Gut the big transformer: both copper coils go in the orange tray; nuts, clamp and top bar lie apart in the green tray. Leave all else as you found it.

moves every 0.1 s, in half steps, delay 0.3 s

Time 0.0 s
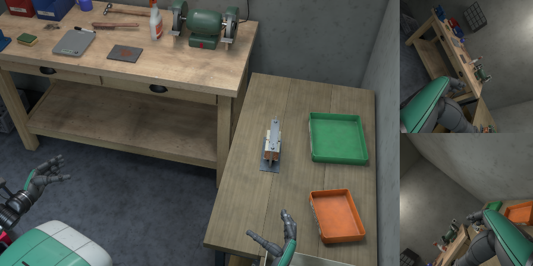C546 R547765413450493586586494550096t515488623i521606624m504606625r487607622l472604602e504842356 L391763463587499549547474416096t515512623i521394624m504394625r487393622l472396602e316820383

hold
R499492498e500494493 L501492497e488482496
R501478497e499478484 L501476497e473452489
R499462496e498462479 L499460496e472428483
R499456496e497454478 L499454496e475424481
R500462500e496458479 L500462500e481432482
R501474504e495470482 L501478504e486450486
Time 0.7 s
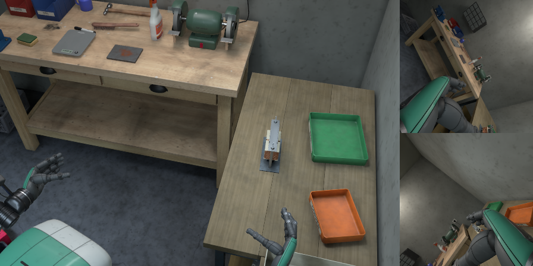C546 R547760413450493586586494550096t515488623i521606624m504606625r487607622l472604602e505838353 L391758463587499549547474416096t515512623i521394624m504394625r487393622l472396602e312811382

Re497486485 L499494506e489474491
hold
hold
R500498500
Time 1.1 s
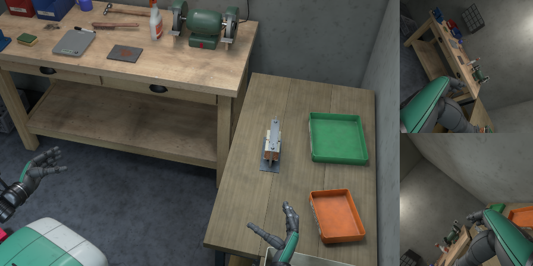C546 R547755413450494586586494550096t515488623i521606624m504606625r487607622l472604602e504831349 L391752463587499549547474416096t515512623i521394624m504394625r487393622l472396602e308800378

hold
hold
B501501498
B504503495
B507505492
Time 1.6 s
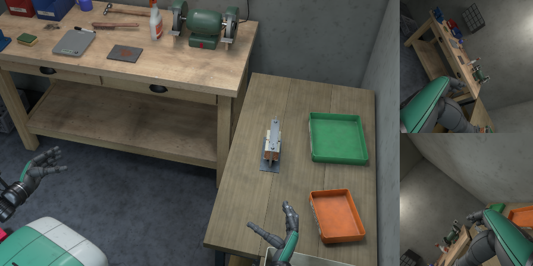C546 R547755413450494586586494550096t515488623i521606624m504606625r487607622l472604602e504831349 L391752463587499549547474416096t515512623i521394624m504394625r487393622l472396602e308800379

B509508489
B511510486
L498500501 B514511483
B516513480
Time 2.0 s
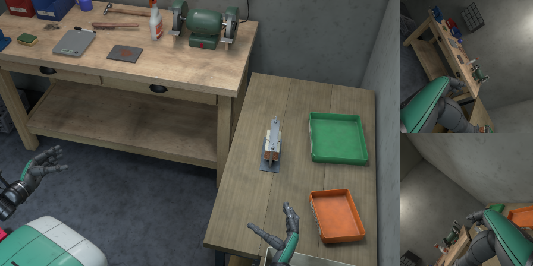C546 R547755413451493587587494548096t515488623i521606624m504606625r487607622l472604602e502831350 L391752465588499548546474415096t515512623i521394624m504394625r487393622l472396602e307800384

B519515477
B521517474
B524519471
B526520468
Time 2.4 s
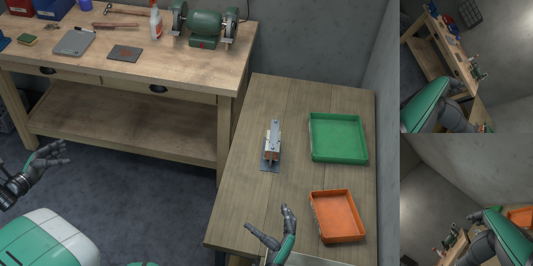C546 R545755412456493590590494544096t515488623i521606624m504606625r487607622l472604602e496831351 L393752473590499543541474413096t515512623i521394624m504394625r487393622l472396602e304800397

B528522465
B530524463
B532525460
B534526458
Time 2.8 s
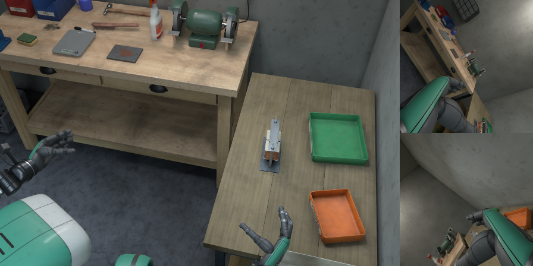C546 R542755410464494593593494535096t515488623i521606624m504606625r487607622l472604602e488831354 L396752485594499534533474409096t515512623i521394624m504394625r487393622l472396602e300800418

B536528455
B538530453
B540531451
B542532450
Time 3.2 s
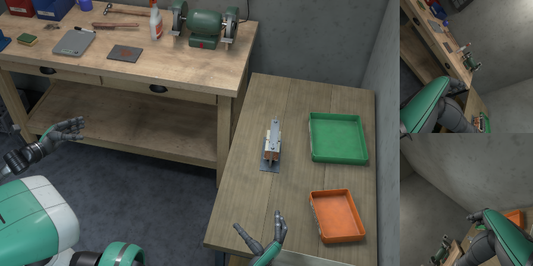C546 R538755409476493597597494524096t515488623i521606624m504606625r487607622l472604602e477831360 L402752500597499523522474406096t515512623i521394624m504394625r487393622l472396602e299800447

B544533448
B545534446
B546534444
B547535442
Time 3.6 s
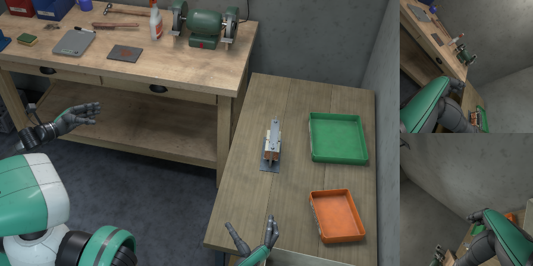C546 R532755407491493599599494509096t515488623i521606624m504606625r487607622l472604602e465831368 L411752518600499508507474404096t515512623i521394624m504394625r487393622l472396602e302800481

B548536441
B549537440
B550538440
B551538439
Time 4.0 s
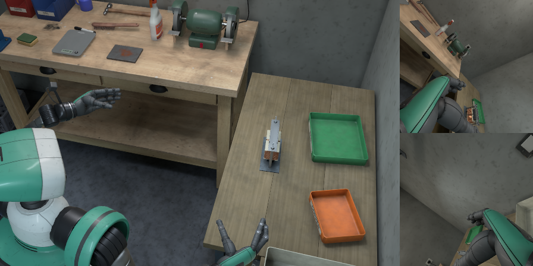C546 R526755407508494599599494492096t515488623i521606624m504606625r487607622l472604602e453831380 L426752537600499491491474404096t515512623i521394624m504394625r487393622l472396602e312800519

B551538438
B552539437
B552539437
B552539437
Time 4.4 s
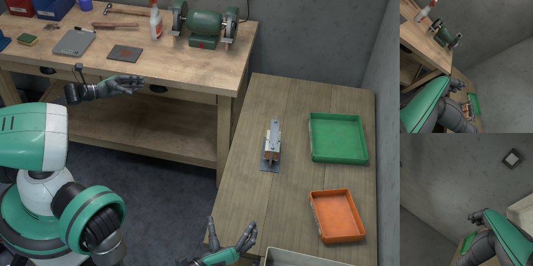C546 R519754408526494596596494474096t515488623i521606624m504606625r487607622l472604602e443831395 L445752554596499473473474407096t515512623i521394624m504394625r487393622l472396602e330800557

B552539437
B552539437
B552539437
B552539437
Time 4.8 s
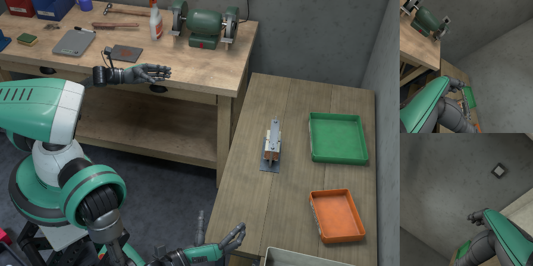C546 R513755409544494590590494456096t515488623i521606624m504606625r487607622l472604602e435831411 L467752567589499455456474414096t515512623i521394624m504394625r487393622l472396602e355800593

B551538438
B550537439
B550537440
B549537441
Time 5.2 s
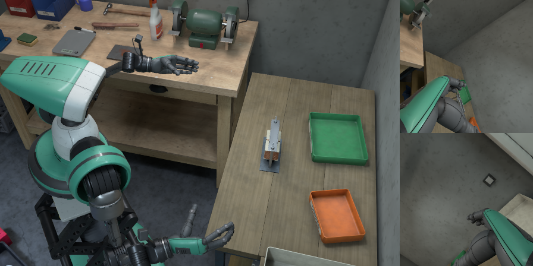C546 R506755413560494580579494440096t515488623i521606624m504606625r487607622l472604602e430831429 L492752576579499439441474424096t515512623i521394624m504394625r487393622l472396602e386800622

B548536442
B546535444
B545534445
B544533447
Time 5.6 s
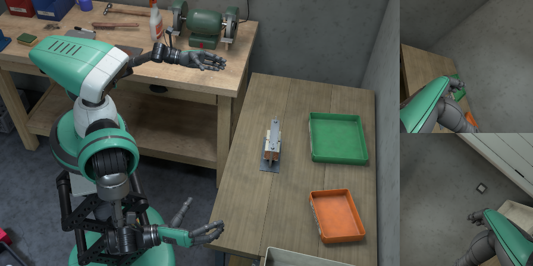C546 R501755417573494568567494426096t515488623i521606624m504606625r487607622l472604602e429831447 L516752580567499426428474436096t515512623i521394624m504394625r487393622l472396602e421800645

B542532448
B540531450
B539530452
B537529455
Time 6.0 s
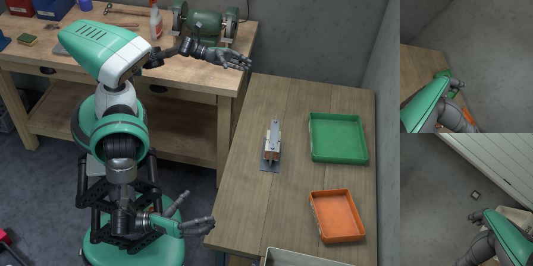C546 R497755421583494555554494416096t515488623i521606624m504606625r487607622l472604602e431831462 L539752580554499416418474448096t515512623i521394624m504394625r487393622l472396602e454800659

B535528457
B533526459
B531524462
B529523465
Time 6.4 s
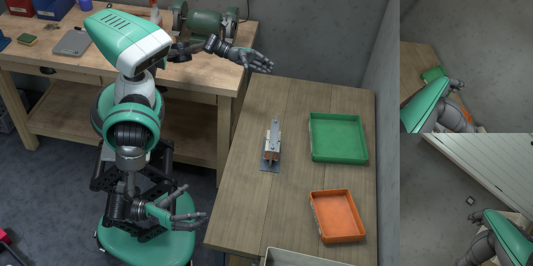C546 R495755425590494542542494409096t515488623i521606624m504606625r487607622l472604602e435831475 L558752577541499409412474460096t515512623i521394624m504394625r487393622l472396602e485800667

B527521467
B525519469
B522518473
B520516476
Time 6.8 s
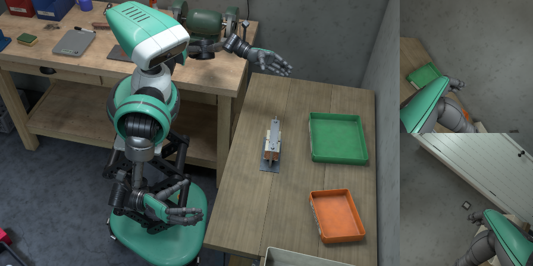C546 R493755429595494532531494405096t515488623i521606624m504606625r487607622l472604602e439831485 L573752572531499405408474471096t515512623i521394624m504394625r487393622l472396602e510800670

B517514478
B515512481
B512510485
B510508488
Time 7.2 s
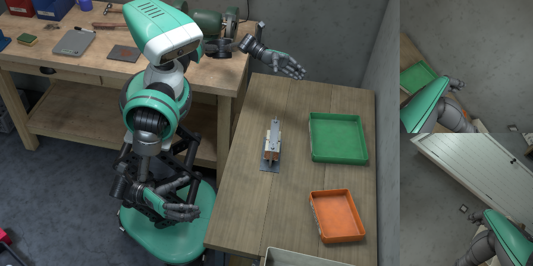C546 R492755432597494524524494403096t515488623i521606624m504606625r487607622l472604602e442831491 L583752568523499403406474478096t515512623i521394624m504394625r487393622l472396602e527800671

B507506491
B505504494
B502502497
hold
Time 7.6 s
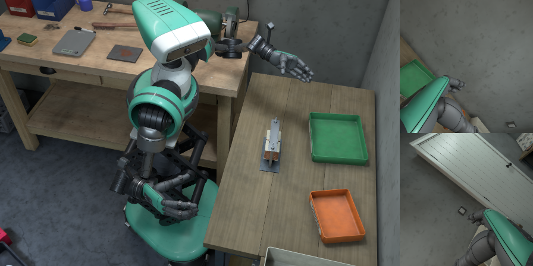C546 R491755433598494520519494402096t515488623i521606624m504606625r487607622l472604602e444831495 L589752565519499402405474482096t515512623i521394624m504394625r487393622l472396602e536800670

hold
hold
hold
hold
